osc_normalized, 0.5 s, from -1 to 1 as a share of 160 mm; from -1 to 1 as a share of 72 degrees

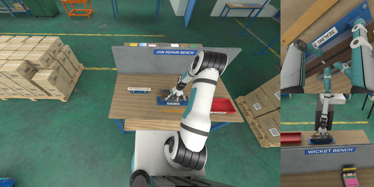R 565 -145 76, 0 0 -100, 100 -1 0, 36, tips 0 -30 132, 99 -34 141, 13 20 132, -13 20 133, -98 -33 141. Base. Camera 15 188 944, 56 1 -83, 3 -100 0

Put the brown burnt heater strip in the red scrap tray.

[-0.006, -0.152, 0.237, 0.000, -0.010, -0.007, 0.74, 0.000, 0.000, 0.000, 0.000, 0.000, 0.000, 0.000, 0.000, 0.000, 0.000, 0.000, 0.000, 0.023, 0.007, 0.010, 0.000, 0.000, 0.000]
